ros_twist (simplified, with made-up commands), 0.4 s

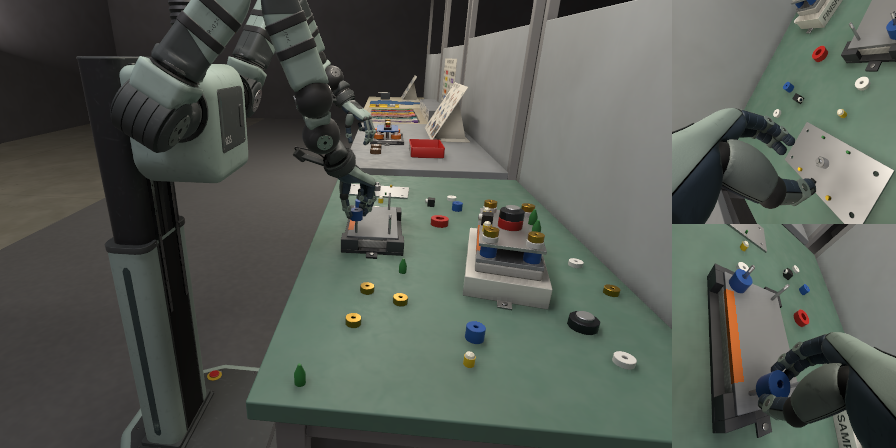R 400 -30 938, 0 0 -100, 73 68 0, 21, tips 13 23 104, 20 57 105, 5 57 105, -9 35 47. L 373 390 1015, 1 -1 -100, -94 34 -1, 38, tips 13 -14 105, 20 -64 106, 5 -65 105, -8 -34 55. Base. Camera 459 -885 1248, -11 92 -37, 99 12 1

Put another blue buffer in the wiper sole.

right_twist: {linear: {x: -0.001, y: 0.000, z: -0.057}, angular: {x: 0.00, y: 0.00, z: 0.00}}
right_gripper: {position: 0.006}
right_thumb: {thumb_x: -0.002, thumb_y: -0.003, thumb_z: 0.002}
right_index: {index_x: 0.000, index_y: 0.000, index_z: 0.000}
right_middle: {middle_x: 0.000, middle_y: 0.000, middle_z: 0.000}
right_ring: {ring_x: 0.000, ring_y: 0.000, ring_z: 0.000}
left_twist: {linear: {x: 0.001, y: 0.000, z: 0.000}, angular: {x: 0.00, y: 0.00, z: 0.00}}
left_gripper: {position: 0.039}
left_thumb: {thumb_x: 0.000, thumb_y: 0.000, thumb_z: 0.000}
left_index: {index_x: 0.000, index_y: 0.000, index_z: 0.000}
left_middle: {middle_x: 0.000, middle_y: 0.000, middle_z: 0.000}
left_ring: {ring_x: 0.000, ring_y: 0.000, ring_z: 0.000}
cmd_vel: {linear: {x: 0.000, y: 0.000}, angular: {z: 0.000}}
